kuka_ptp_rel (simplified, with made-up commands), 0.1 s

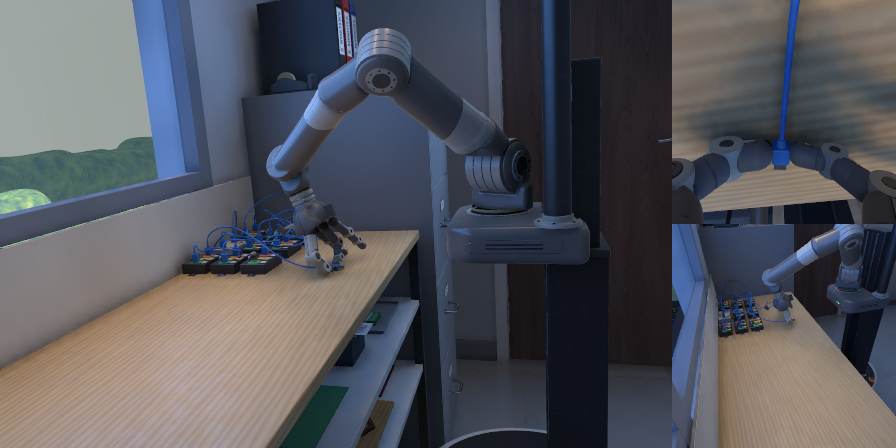R joints -58 50 -64 113 -111 -87 -86, 454 72 6, -34 -1 -94, -14 -99 6, 13, tips 0 -22 158, 30 124 157, 0 15 160, -30 124 157. Torso joints 706. Base. Camera -11 1330 378, 33 -92 -19, -94 -32 -9

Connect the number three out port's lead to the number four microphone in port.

PTP_REL {A1 -0.05, A2 -0.07, A3 -0.03, A4 -0.03, A5 -0.04, A6 -0.06, A7 0.10}
GRIP(0.0)
SET_thumb({thumb_x 0.0, thumb_y 7.4, thumb_z -4.8})
SET_index({index_x 0.0, index_y -2.2, index_z 1.7})
SET_middle({middle_x 0.0, middle_y -9.9, middle_z -9.0})
SET_ring({ring_x 0.0, ring_y -3.0, ring_z 2.4})
